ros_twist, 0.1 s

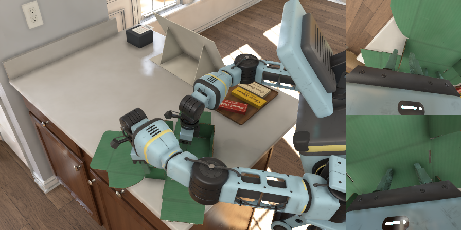R 547 2 16, 10 2 -99, 17 -99 0, 59. L 621 188 76, -16 -2 -99, 22 -98 -1, 31. Base. Camera 283 851 969, 26 -70 -66, -94 -34 0

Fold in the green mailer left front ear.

right_twist: {linear: {x: 0.000, y: 0.000, z: 0.000}, angular: {x: 0.00, y: 0.00, z: 0.00}}
right_gripper: {position: 0.060}
left_twist: {linear: {x: -0.009, y: -0.004, z: -0.077}, angular: {x: 0.00, y: 0.00, z: 0.00}}
left_gripper: {position: 0.027}
cmd_vel: {linear: {x: 0.000, y: 0.000}, angular: {z: 0.00}}
